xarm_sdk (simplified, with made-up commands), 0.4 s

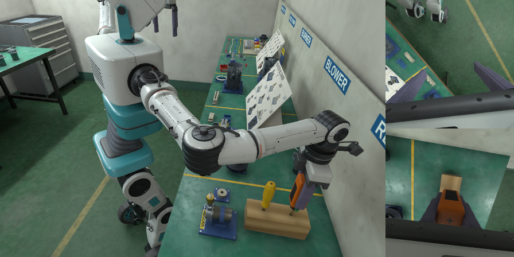R 303 -654 155, 0 0 -100, -69 -72 0, 42. L 381 328 424, 0 0 -100, -32 95 0, 128. Base. Camera -195 -845 713, 44 68 -58, 84 -54 0
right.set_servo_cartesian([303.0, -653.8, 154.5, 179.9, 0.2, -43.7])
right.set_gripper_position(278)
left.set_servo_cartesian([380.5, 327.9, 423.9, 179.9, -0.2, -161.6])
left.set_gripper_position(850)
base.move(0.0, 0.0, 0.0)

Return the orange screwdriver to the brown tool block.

right.set_servo_cartesian([303.3, -653.4, 144.3, 180.0, -0.2, -43.7])
right.set_gripper_position(212)
left.set_servo_cartesian([379.3, 329.7, 424.9, 179.9, -0.2, -161.7])
base.move(0.2, -0.3, 0.0)
